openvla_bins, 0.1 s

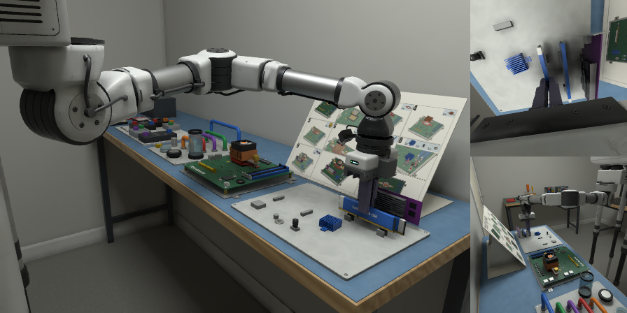R 273 104 717, 0 96 29, 82 -17 55, 5. Base. Camera 353, 1 -96 -29

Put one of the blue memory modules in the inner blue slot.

122 121 135 128 117 124 0 128 128 128
